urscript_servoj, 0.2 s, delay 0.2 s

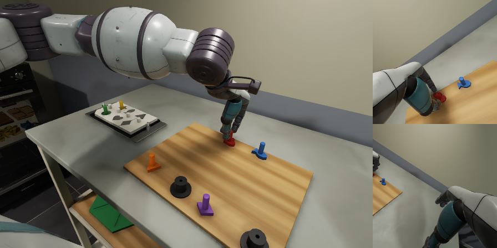R joints 10 66 83 126 80 -114 25, 383 -623 231, 1 0 -100, 94 -34 0, 119, tips 21 -14 152, 30 130 154, 6 130 155. L joints 135 7 -93 101 62 -78 79, 679 -270 55, 1 0 -100, -94 34 0, 11, tips 21 -36 153, 23 -81 154, 9 -54 93. Torso joints 279. Camera 175 -281 362, 83 24 -51, 29 -96 3
servoj([0.1764, 1.1575, 1.4507, 2.1989, 1.3927, -1.9947, 0.4351]) # right
rq_move(0) # right
set_thumb([0.021, -0.014, 0.152]) # right
set_index([0.030, 0.130, 0.154]) # right
set_middle([0.006, 0.130, 0.155]) # right
servoj([2.3616, 0.1176, -1.6233, 1.7698, 1.0794, -1.3549, 1.3841]) # left
rq_move(231) # left
set_thumb([0.021, -0.036, 0.153]) # left
set_index([0.023, -0.081, 0.154]) # left
set_middle([0.009, -0.054, 0.093]) # left
set_torso([0.279])

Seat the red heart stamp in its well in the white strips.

rq_move(246) # left
set_thumb([0.021, -0.039, 0.153]) # left
set_index([0.023, -0.075, 0.155]) # left
